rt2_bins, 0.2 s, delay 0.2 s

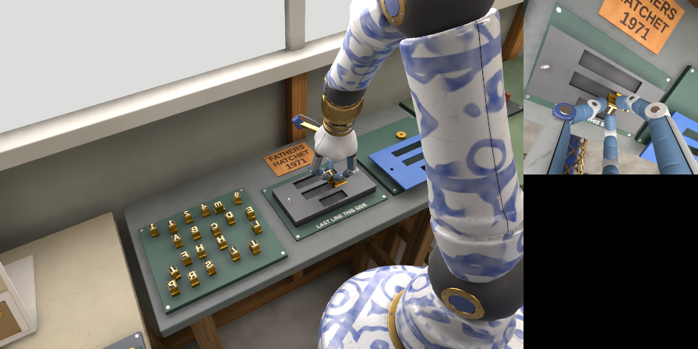R 385 -210 63, 11 -11 -99, -42 -91 6, 15, tips 0 -14 146, 15 7 146, -14 7 147. Base. Camera 89 346 665, 49 -53 -69, -78 -63 -6

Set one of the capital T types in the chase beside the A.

0 127 127 124 128 130 126 254 128 128 128 128 128 128 128 128 128 128 128 128
